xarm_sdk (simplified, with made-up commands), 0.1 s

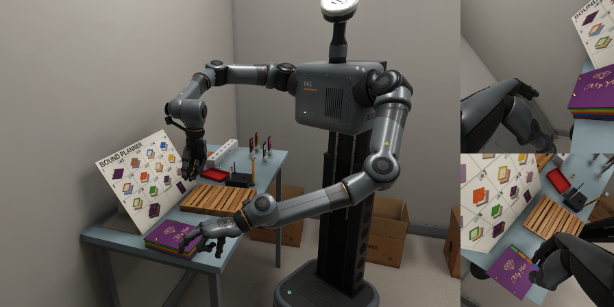R 632 -177 212, 59 27 -76, -66 -38 -65, 15, tips 17 31 123, 25 63 125, 6 63 125, -13 40 67. L 731 37 78, 41 -28 -87, -81 32 -49, 96, tips 17 11 122, 29 -101 125, 6 -106 125, -13 -40 67. Base. Camera 1095 661 639, -58 -74 -35, -77 63 -5
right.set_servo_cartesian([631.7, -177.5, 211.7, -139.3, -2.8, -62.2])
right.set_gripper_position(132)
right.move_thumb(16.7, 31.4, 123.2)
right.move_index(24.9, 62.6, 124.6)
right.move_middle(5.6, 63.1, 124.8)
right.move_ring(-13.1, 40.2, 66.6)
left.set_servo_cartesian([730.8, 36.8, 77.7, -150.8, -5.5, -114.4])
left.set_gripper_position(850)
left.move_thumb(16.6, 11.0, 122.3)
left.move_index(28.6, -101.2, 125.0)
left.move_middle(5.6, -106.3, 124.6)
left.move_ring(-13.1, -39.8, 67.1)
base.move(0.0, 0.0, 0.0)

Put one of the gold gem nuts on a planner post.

right.set_servo_cartesian([631.6, -177.5, 211.8, -139.3, -2.8, -62.2])
right.move_thumb(16.8, 31.9, 123.2)
right.move_index(25.1, 62.1, 124.6)
right.move_middle(5.6, 62.6, 124.7)
right.move_ring(-13.2, 40.2, 66.4)
left.set_servo_cartesian([706.6, 21.7, 81.0, -154.8, -4.9, -114.6])
left.set_gripper_position(645)
left.move_thumb(16.6, -6.0, 123.3)
left.move_index(27.6, -91.3, 125.0)
left.move_middle(5.6, -94.3, 124.6)
left.move_ring(-13.5, -39.9, 67.0)
